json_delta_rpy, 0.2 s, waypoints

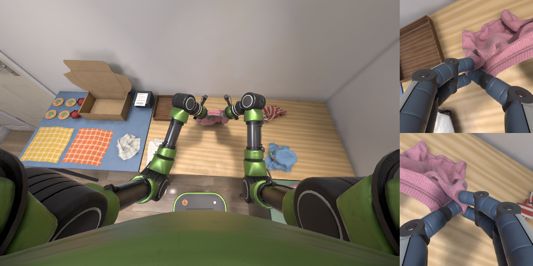R 587 -158 245, 57 0 -82, 41 -86 29, 0, tips 0 -12 145, 12 -1 144, -12 -1 146. L 586 5 244, 57 0 -82, -42 -86 -29, 0, tips 0 10 143, 12 1 144, -12 0 145. Base. Head 0 63. Camera 98 -1 943, 45 0 -89, 0 -100 0

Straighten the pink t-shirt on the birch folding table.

{"right": {"position": {"x": -30.0, "y": 0.0, "z": -30.0}, "rotation": {"roll": 0.5, "pitch": 2.6, "yaw": -1.0}, "grip": 0.01, "thumb": {"thumb_x": 0.0, "thumb_y": 27.8, "thumb_z": -16.8}, "index": {"index_x": 0.0, "index_y": -17.2, "index_z": -9.9}, "middle": {"middle_x": 0.0, "middle_y": -22.4, "middle_z": -14.3}}, "left": {"position": {"x": -30.0, "y": 0.0, "z": -30.0}, "rotation": {"roll": -1.0, "pitch": 2.3, "yaw": 1.0}, "thumb": {"thumb_x": 0.0, "thumb_y": -25.6, "thumb_z": -14.7}, "index": {"index_x": 0.0, "index_y": 18.2, "index_z": -10.7}, "middle": {"middle_x": 0.0, "middle_y": 20.0, "middle_z": -12.2}}, "base": {"forward": 0.6, "left": 0.0, "turn_left": 0.0}, "head": {"pan": 0.4, "tilt": 0.0}}
